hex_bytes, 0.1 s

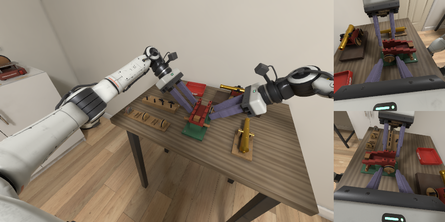R 189 331 402, -64 68 35, 49 1 87, 48. L 107 333 446, 66 66 -37, -48 -1 -88, 48. Base. Head 22 39. Camera 388, 0 63 78, 100 0 0

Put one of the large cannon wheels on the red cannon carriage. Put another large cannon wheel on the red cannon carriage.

800800800800800800951800800800800800800952800800800800800
